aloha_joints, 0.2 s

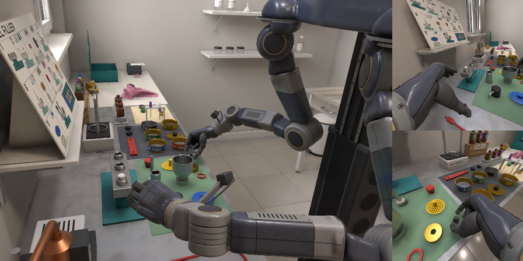R joints 34 -22 35 97 58 -54 -22, 260 -425 32, 45 32 -83, 58 -82 0, 15, tips 15 26 124, 15 69 125, 7 44 74, -10 41 66, -22 39 60. L joints 59 38 -83 82 104 -53 -43, 471 46 175, -13 -66 -74, -67 61 -42, 96, tips 15 12 123, 21 -106 124, 4 -106 125, -13 -107 122, -28 -104 102. Torso joints 648. Base. Camera 582 624 619, -28 -87 -40, -96 29 5
[1.034, 0.655, -1.454, 1.438, 1.814, -0.919, -0.758, 1.00, 0.015, 0.012, 0.123, 0.021, -0.106, 0.124, 0.004, -0.106, 0.125, -0.013, -0.107, 0.122, -0.028, -0.104, 0.102, 0.600, -0.384, 0.603, 1.698, 1.012, -0.945, -0.390, 0.16, 0.015, 0.026, 0.124, 0.015, 0.069, 0.125, 0.007, 0.044, 0.074, -0.010, 0.041, 0.066, -0.022, 0.039, 0.060, 0.648, 0.000, 0.000, 0.000]

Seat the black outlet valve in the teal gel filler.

[1.034, 0.655, -1.454, 1.438, 1.815, -0.919, -0.758, 1.00, 0.015, 0.012, 0.123, 0.021, -0.106, 0.124, 0.004, -0.106, 0.125, -0.012, -0.107, 0.122, -0.028, -0.104, 0.102, 0.600, -0.384, 0.604, 1.699, 1.011, -0.945, -0.390, 0.09, 0.015, 0.031, 0.124, 0.015, 0.065, 0.125, 0.006, 0.044, 0.074, -0.010, 0.041, 0.065, -0.021, 0.039, 0.060, 0.648, 0.000, 0.000, 0.000]
